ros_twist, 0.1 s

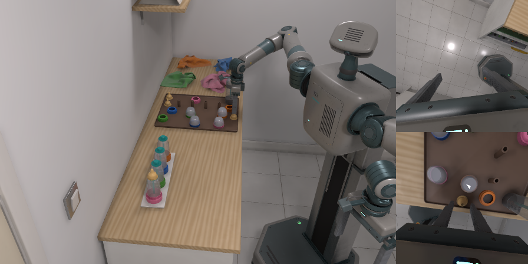R 218 -583 66, 0 0 -100, -45 -89 0, 51. L 405 547 292, 0 0 -100, 0 -100 0, 128. Base. Camera 1032 979 1111, -29 -77 -57, -94 35 1

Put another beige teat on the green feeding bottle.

right_twist: {linear: {x: 0.001, y: 0.001, z: -0.107}, angular: {x: 0.00, y: 0.00, z: 0.00}}
right_gripper: {position: 0.051}
left_twist: {linear: {x: 0.000, y: 0.000, z: 0.000}, angular: {x: 0.00, y: 0.00, z: 0.00}}
left_gripper: {position: 0.128}
cmd_vel: {linear: {x: 0.000, y: 0.000}, angular: {z: 0.00}}
